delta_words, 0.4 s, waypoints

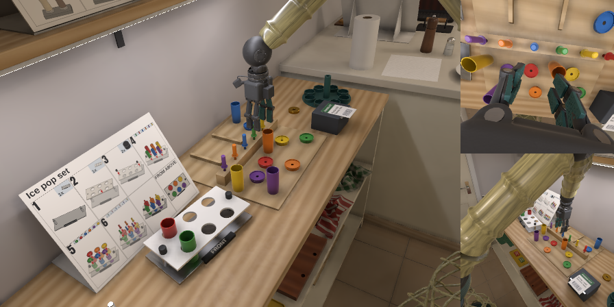R 48 588 1013, 0 100 -1, 66 1 75, 56. Base. Camera 1616, -5 58 82, 100 8 0

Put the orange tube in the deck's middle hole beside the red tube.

R right 23 down 19 away 44 tipaway 0 B500500500
